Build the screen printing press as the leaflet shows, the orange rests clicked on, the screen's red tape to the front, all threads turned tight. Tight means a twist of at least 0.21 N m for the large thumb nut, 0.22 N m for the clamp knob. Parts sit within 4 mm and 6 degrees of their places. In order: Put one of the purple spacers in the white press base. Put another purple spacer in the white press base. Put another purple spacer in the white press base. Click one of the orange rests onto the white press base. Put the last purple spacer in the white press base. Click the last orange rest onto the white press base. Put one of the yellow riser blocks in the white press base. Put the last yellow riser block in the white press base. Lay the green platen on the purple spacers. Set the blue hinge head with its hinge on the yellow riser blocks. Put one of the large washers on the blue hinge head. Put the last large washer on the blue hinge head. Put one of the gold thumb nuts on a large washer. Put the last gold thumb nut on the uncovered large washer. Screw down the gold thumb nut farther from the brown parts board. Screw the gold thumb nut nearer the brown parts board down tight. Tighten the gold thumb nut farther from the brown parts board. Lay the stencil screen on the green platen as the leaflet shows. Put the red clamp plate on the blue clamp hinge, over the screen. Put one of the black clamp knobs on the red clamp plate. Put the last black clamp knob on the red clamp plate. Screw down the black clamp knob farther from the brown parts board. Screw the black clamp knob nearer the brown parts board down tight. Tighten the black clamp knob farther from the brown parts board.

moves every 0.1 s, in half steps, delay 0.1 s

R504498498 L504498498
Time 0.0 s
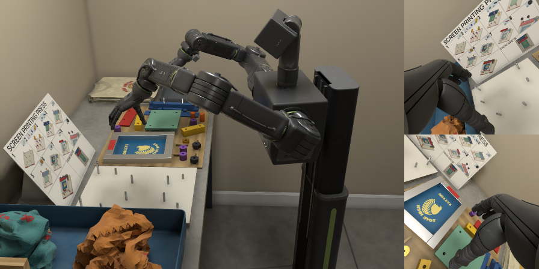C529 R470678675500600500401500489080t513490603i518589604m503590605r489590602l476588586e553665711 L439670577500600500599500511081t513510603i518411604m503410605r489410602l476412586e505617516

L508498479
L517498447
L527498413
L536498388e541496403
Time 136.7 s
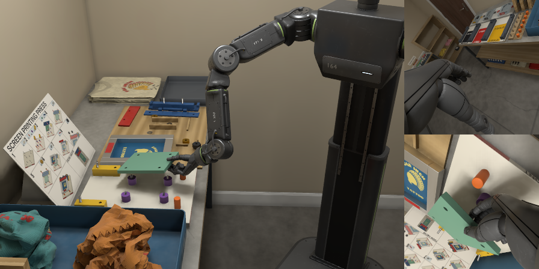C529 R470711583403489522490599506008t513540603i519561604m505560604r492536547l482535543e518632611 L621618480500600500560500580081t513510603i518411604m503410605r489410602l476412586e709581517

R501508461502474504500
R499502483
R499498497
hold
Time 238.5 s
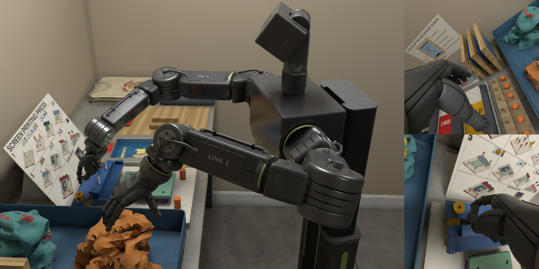C529 R413710551518597483428525565000t528566579i524592602m505533554r492532549l481532546e471643599 L463651436500600500598500519081t513510603i518411604m503410605r489410602l476412586e552614404

R514550504499508497500e494488480
R504536500e494498480
R503526499e495502482
R503516499e497500486
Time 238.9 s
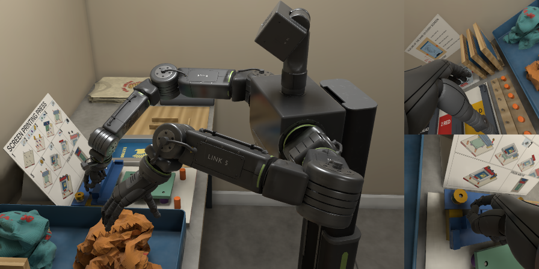C529 R414718551518597482431526567000t528566579i524592602m505533554r492532549l481532546e471642596 L463651436500600500598500519081t513510603i518411604m503410605r489410602l476412586e552614404

Re498500492
hold
hold
hold
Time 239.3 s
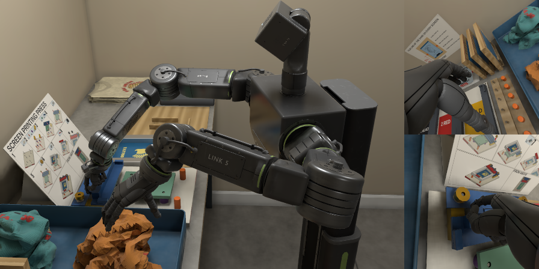C529 R414719551518597482430526567000t528566579i524592602m505533554r492532549l481532546e471642596 L463651436500600500598500519081t513510603i518411604m503410605r489410602l476412586e552614404

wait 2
R499498476
R496498450
R485500441501500498500
R472500447
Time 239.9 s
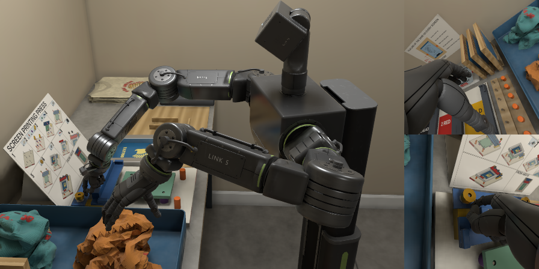C529 R413719545519597482431526567000t528566579i522592602m505533554r492532549l481532546e469643590 L463651436500600500598500519081t513510603i518411604m503410605r489410602l476412586e552614404

R458500469i502501500
R451500495
R459500524i503503499
R474500545499500502500i502503499
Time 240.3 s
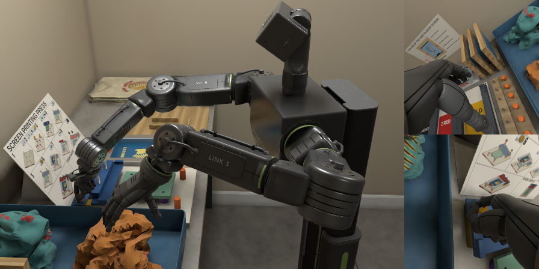C529 R406719541520596483431526567000t528566579i524590603m505533554r492532549l481532546e469646582 L463652435500600500598500519081t513510603i518411604m503410605r489410602l476412586e552614404

R502500553i501503498
R527498550i500504498e503484552
R548498533i499504498
R555498511
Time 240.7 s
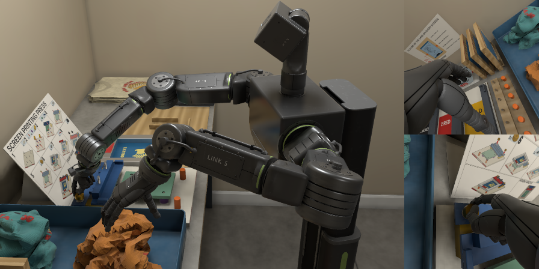C529 R408719549519597482431526567000t528566579i527596600m505533554r492532549l481532546e469644590 L463651436500600500598500519081t513510603i518411604m503410605r489410602l476412586e552614404

R545498481i498500500
R527498461i498497502
R501498451i498496502
R478500453i501497501
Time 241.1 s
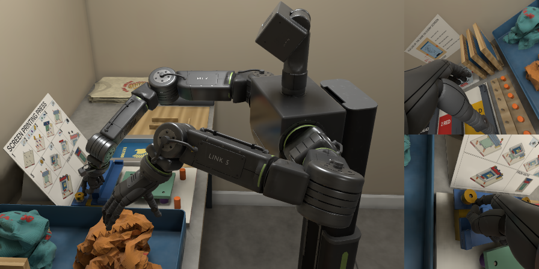C529 R413719546519597482431526568000t528566579i522596601m505533554r492532549l481532546e470643591 L463651436500600500598500519081t513510603i518411604m503410605r489410602l476412586e552614404

R458500469i503497501
R450500492i506501500
R457502523i503503499
R472500544i503504499
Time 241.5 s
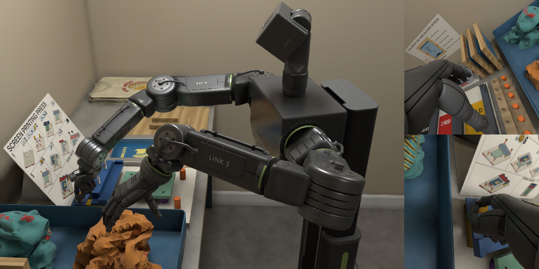C529 R406719541519597482431526568000t528566579i524589603m505533554r492532549l481532546e469647582 L463652435500600500598500519081t513510603i518411604m503410605r489410602l476412586e552614404

R501500555i502504498e502492537
R526498552i500505498e504484553
R547498535i500503499e506480551
R553498510i497500500
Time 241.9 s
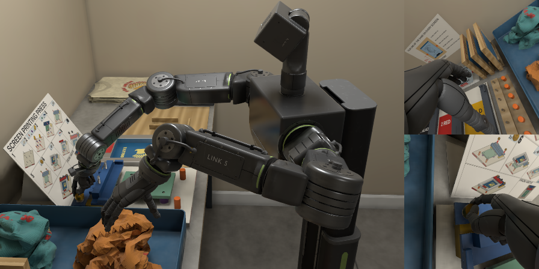C529 R408719549519597482431526567000t528566579i527596600m505533554r492532549l481532546e469644590 L463651436500600500598500519081t513510603i518411604m503410605r489410602l476412586e553614403

R543498480
R527500461i497498501
R501500451
R479500451i500495502
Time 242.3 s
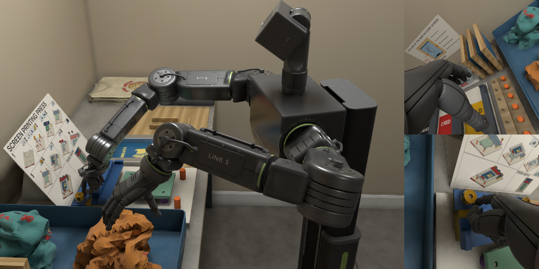C529 R413719545519597482431526568000t528566579i519597600m505533554r492532549l481532546e469644590 L463651436500600500598500519081t513510603i518411604m503410605r489410602l476412586e552614404

R461500468i505496502
R450500489i510497501
R454502520i508502499
R470502543i504503499
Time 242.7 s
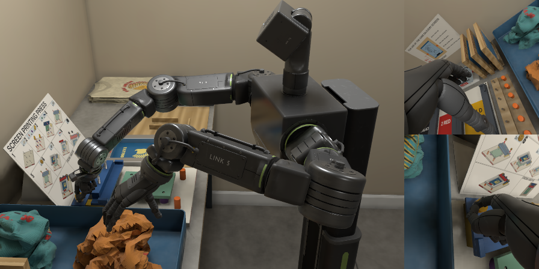C529 R406719541519597482431526568000t528566579i524588603m505533554r492532549l481532546e469647581 L463652435500600500598500519081t513510603i518411604m503410605r489410602l476412586e552614404

R501500555i501504499
R527496550e504480553
R547496530i499502499
R554498508i496499501
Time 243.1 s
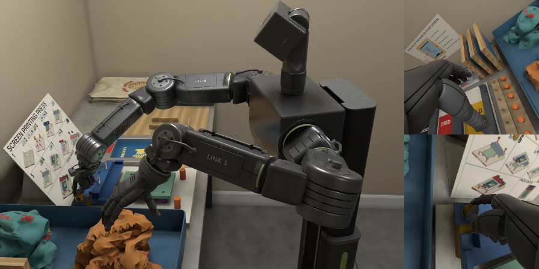C529 R407720549519597482431526567000t528566579i528595601m505533554r492532549l481532546e469646587 L463651436500600500598500519081t513510603i518411604m503410605r489410602l476412586e552614403

R543498480
R527500461i498497502
R501500451i499498501
R478500453i501497501
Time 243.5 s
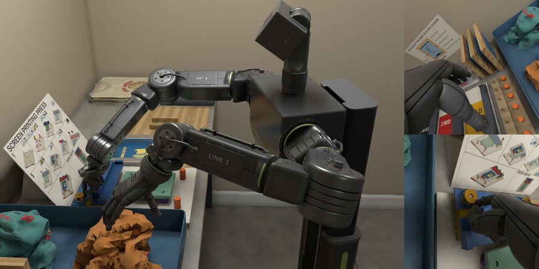C529 R413720545519597482431526568000t528566579i519594602m505533554r492532549l481532546e469644589 L463651436500600500598500519081t513510603i518411604m503410605r489410602l476412586e552614404

R458500469
R450502492i506499500
R457502523
R475500543i503502499
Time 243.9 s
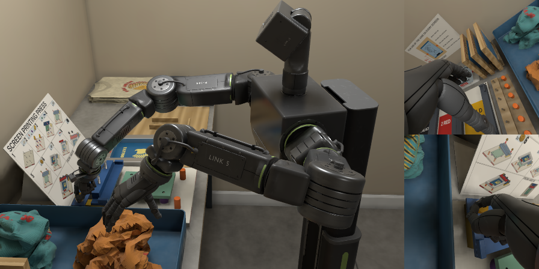C529 R406720541519597482431526568000t528566579i524588604m505533554r492532549l481532546e469647581 L463652435500600500598500519081t513510603i518411604m503410605r489410602l476412586e552614404

R502498553i502503499
R528498553i500505498
R551498539i497505498e506480558
R564498522e509476553
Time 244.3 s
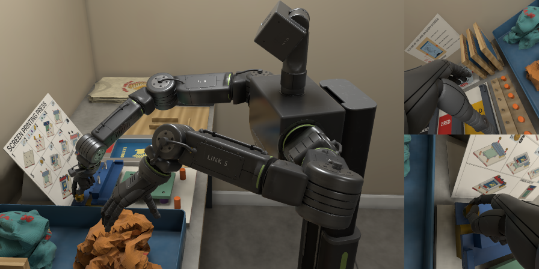C529 R406720548519597482430526567000t528566579i529595601m505533554r492532549l481532546e469646587 L463651436500600500598500519081t513510603i518411604m503410605r489410602l476412586e553614403

R551498509i497499500
Ri498498501
hold
hold
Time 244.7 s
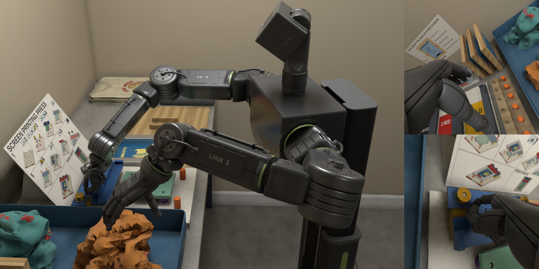C529 R414720550519597482431526567000t528566579i524593601m505533554r492532549l481532546e470643595 L463651436500600500598500519081t513510603i518411604m503410605r489410602l476412586e552614404

hold
hold
R503496476
R501494453
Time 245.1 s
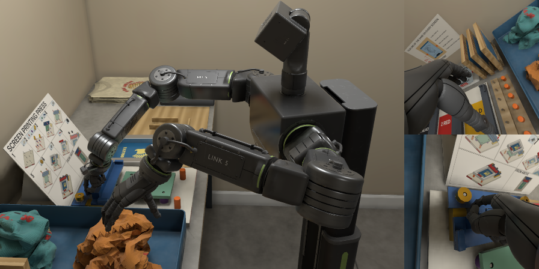C529 R414720549519597482431526567000t528566579i524592602m505533554r492532549l481532546e470643594 L463651436500600500598500519081t513510603i518411604m503410605r489410602l476412586e552614404

R489496443
R473496450
R459498471i502501500
R451500495
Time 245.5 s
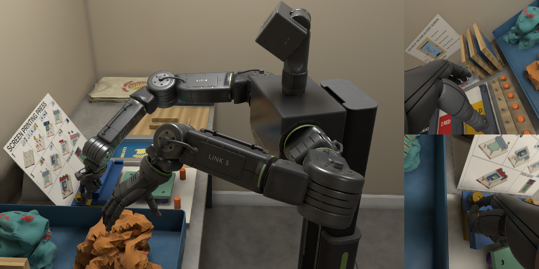C529 R410719540519596482431526567000t528566579i522589603m505533554r492532549l481532546e469645584 L463651436500600500598500519081t513510603i518411604m503410605r489410602l476412586e552614404

R459500524i503504499
R475500543i502504498
R502498553i501503499
R527498550499500502500e505480555
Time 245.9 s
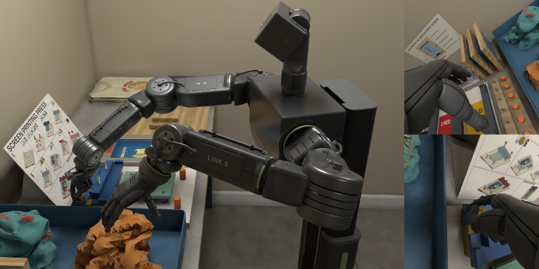C529 R405720545519596482431526567000t528566579i527592602m505533554r492532549l481532546e469647584 L463652435500600500598500519081t513510603i518411604m503410605r489410602l476412586e552614404

R547498535i499502499
R555498511i498501500
R547498482i497498501
R527498461i497497501
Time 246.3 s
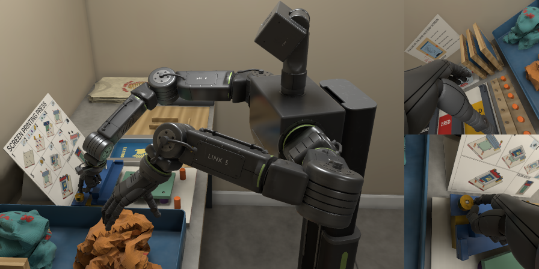C529 R412719548518597482431526567000t528566579i525598600m505533554r492532549l481532546e470643592 L463651436500600500598500519081t513510603i518411604m503410605r489410602l476412586e552614404

R502500449i498496502
R478500453i500496502
R460500470i504495502
R450500492i506499500
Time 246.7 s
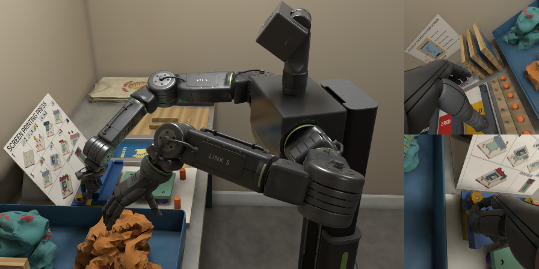C529 R410719541519596482431526568000t528566579i520589604m505533554r492532549l481532546e469645584 L463651436500600500598500519081t513510603i518411604m503410605r489410602l476412586e552614404

R458500521i504499499
R475500543i503502499
R503500552i501504499
R529498552i499504499e505486555
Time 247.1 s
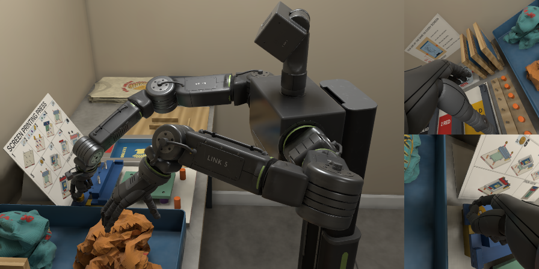C529 R405720545519596482430527567000t528566579i528589603m505533554r492532549l481532546e469647585 L463652435500600500598500519081t513510603i518411604m503410605r489410602l476412586e552614404

R552498540i498504499e506478558
R563498524
R551498509i496498501
Ri497498501
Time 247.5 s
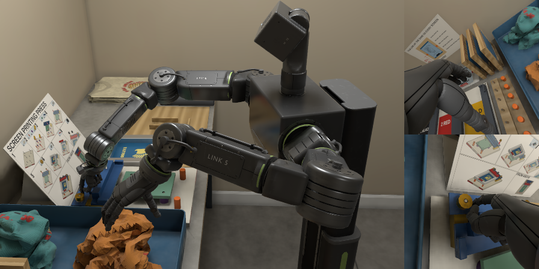C529 R413720550518597482430526567000t528566579i525594601m505533554r492532549l481532546e470643594 L463651436500600500598500519081t513510603i518411604m503410605r489410602l476412586e553614404

hold
Ri500499501
hold
hold
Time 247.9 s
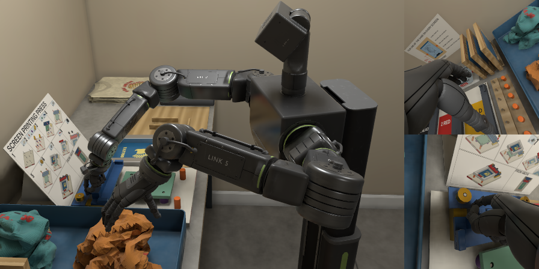C529 R414720550519596482431526567000t528566579i524593602m505533554r492532549l481532546e470643595 L463652436500600500598500519081t513510603i518411604m503410605r489410602l476412586e552614404

R504498479i500499500
R500500455
R488500445
R472500451
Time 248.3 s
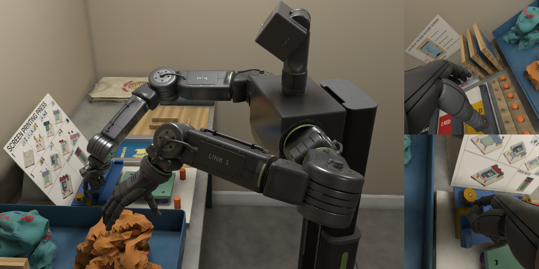C529 R414720545519596482431526567000t528566579i523592602m505533554r492532549l481532546e470643592 L463651436500600500598500519081t513510603i518411604m503410605r489410602l476412586e552614404

R458500473
R450500497
R461500525i503503499
R478500545i503506497
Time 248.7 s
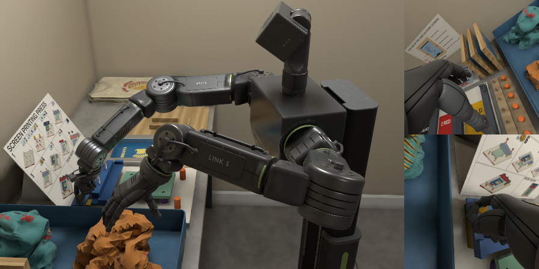C529 R406720541519596482431527567000t528566579i524589603m505533554r492532549l481532546e469647582 L463652435500600500598500519081t513510603i518411604m503410605r489410602l476412586e552614404

R505498555i501504498e504488543
R530496550i500505498
R549496531
R556498505i498501500
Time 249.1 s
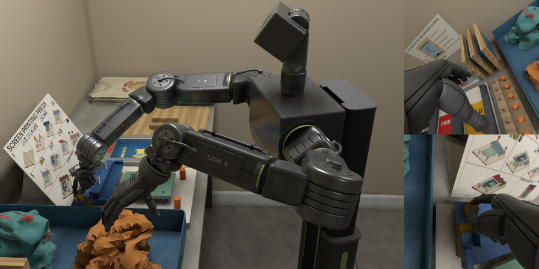C529 R408720549519597482430526567000t528566579i527597600m505533554r492532549l481532546e470644591 L463651436500600500598500519081t513510603i518411604m503410605r489410602l476412586e553614404

R541498476i497499500
R525498457i497498501
R511494453i497496502e492496460
R507488459i500495503e493488462
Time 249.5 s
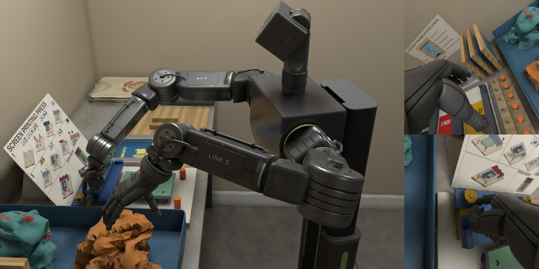C529 R414720544519597482431526568000t528566579i520598599m505533554r492532549l481532546e469644590 L463651436500600500598500519081t513510603i518411604m503410605r489410602l476412586e552614404

R503472469500498500500i504496502e495474471 Le497500501
R502458482i503497501e497470482
R503446492e501458491
R503446499i501499500e503454495
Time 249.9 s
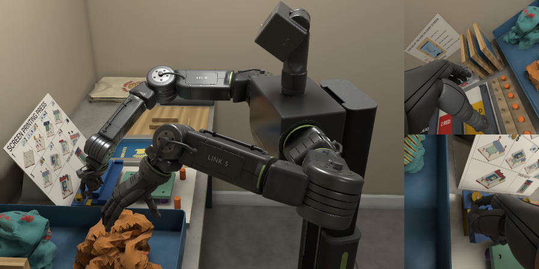C529 R414714539519597482431526567000t528566579i524592602m505533554r492532549l481532546e469638586 L463651435500600500598500519081t513510603i518411604m503410605r489410602l476412586e552614404

R502460504e502464494
Re500484496
hold
hold
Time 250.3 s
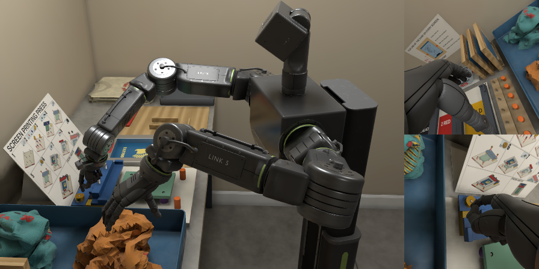C529 R414709540519597482430526567000t528566579i524592602m505533554r492532549l481532546e469633586 L463651436500600500598500519081t513510603i518411604m503410605r489410602l476412586e552614404

hold
hold
R505500534500498500500
R505500570500496500500
R507500611500492500500
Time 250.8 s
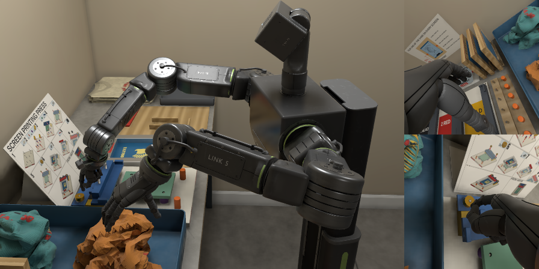C529 R414709544519597482430526566000t528566579i524592602m505533554r492532549l481532546e470633590 L463651435500600500598500519081t513510603i518411604m503410605r489410602l476412586e552614404

R509500639500490500500e528490605
R509500653500488500500e538490612
R510502656500488500500e544496609
R511502654500488500500e553502607
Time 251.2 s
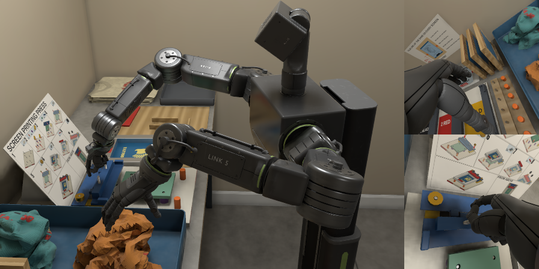C529 R415709569520597483426526562000t528566579i524592602m505533554r492532549l481532546e476631610 L463651436500600500598500519081t513510603i518411604m503410605r489410602l476412586e552614404

R512502652500488500500e558518603
R510502648500488500500e562526596
R511504640500490500500e557524579
R509514617502492501500e542516553
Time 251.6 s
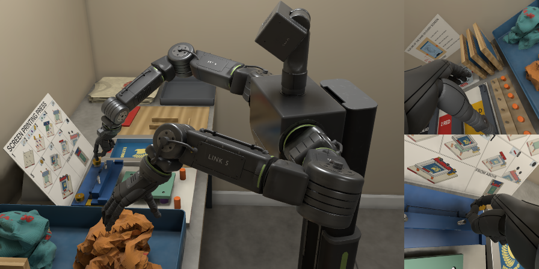C529 R417710595521596485421526556000t528566579i524592602m505533554r492532549l481532546e487634627 L463651436500600500598500519081t513510603i518411604m503410605r489410602l476412586e552614404

R507526585e526516531
R504534545500496500500e514522516
R503536518e500532504
R501532503
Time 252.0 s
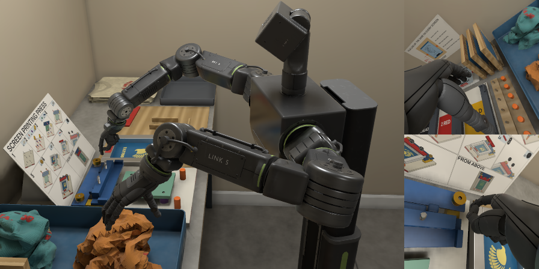C529 R418715606522596485420526554000t528566579i524592602m505533554r492532549l481532546e491638632 L463651436500600500598500519081t513510603i518411604m503410605r489410602l476412586e552614404

R500526500
R501516498
hold
hold
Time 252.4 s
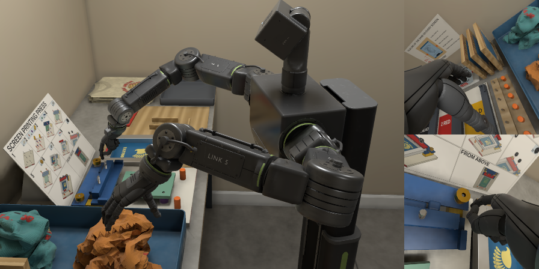C529 R418719606522596485420526554000t528566579i524592602m505533554r492532549l481532546e490640631 L463651436500600500598500519081t513510603i518411604m503410605r489410602l476412586e552614403

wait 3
R501498498
hold
R501498498
hold
hold
R509498475502500501500
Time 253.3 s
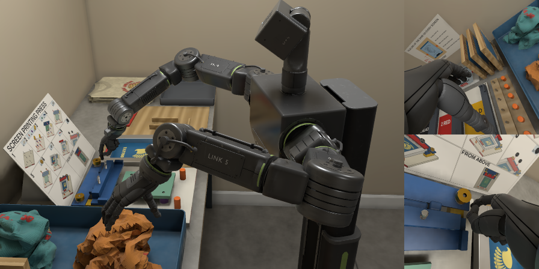C529 R417719605522596485420526554000t528566579i524592602m505533554r492532549l481532546e490640631 L463651436500600500598500519081t513510603i518411604m503410605r489410602l476412586e552614403

R511498453
R500498441
R483498444
R464498460
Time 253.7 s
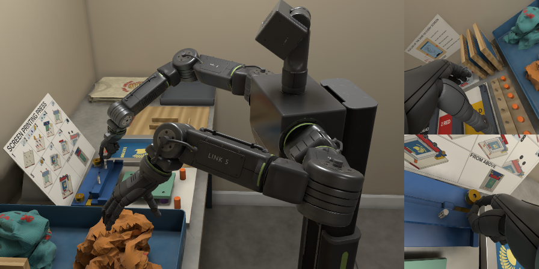C529 R417719597521597486420525554000t528566579i522589603m505533554r492532549l481532546e487640628 L463651436500600500598500519081t513510603i518411604m503410605r489410602l476412586e552614403

R452500482500500500500
R456500513i503504499
R469500537e492502490
R495498549i500501500
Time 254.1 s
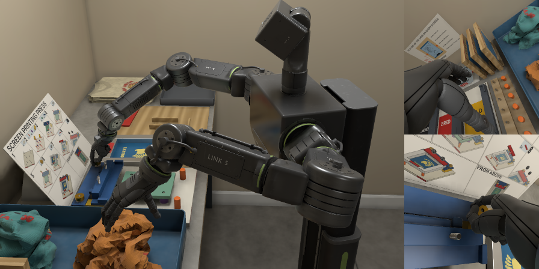C529 R410719597522597486420526554000t528566579i525592602m505533554r492532549l481532546e483642622 L462652436500600500598500519081t513510603i518411604m503410605r489410602l476412586e552614403

R520498551
R540498537i498500500
R553498517
R550498489i496495502
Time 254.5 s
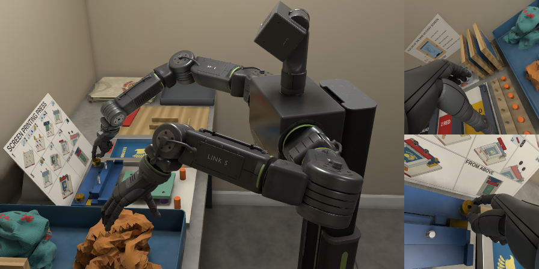C529 R414719604521597486420525554000t528566579i526598600m505533554r492532549l481532546e487641628 L463651436500600500598500519081t513510603i518411604m503410605r489410602l476412586e552614403

R537498464
R511500450i499496501
R486500448
R464500463e463500453
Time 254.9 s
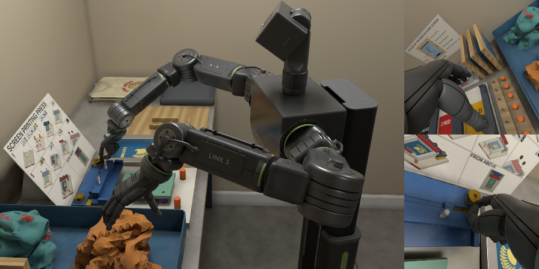C529 R417719597521597486420525554000t528566579i522590603m505533554r492532549l481532546e487641627 L463651436500600500598500519081t513510603i518411604m503410605r489410602l476412586e552614404

R453500484i502500500
R457498515i503502499
R469498537i502503499
R497498550
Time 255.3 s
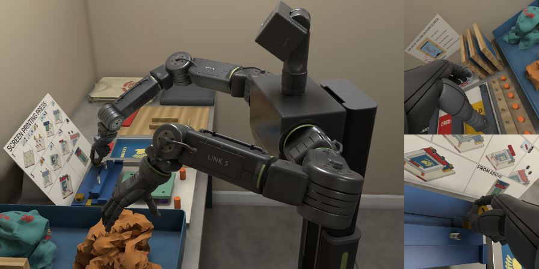C529 R410719597522597486420526554000t528566579i525589602m505533554r492532549l481532546e483641622 L463652436500600500598500519081t513510603i518411604m503410605r489410602l476412586e552614404

R520500551i499502500
R542500539i498502500
R552500519i496500501
R550498489
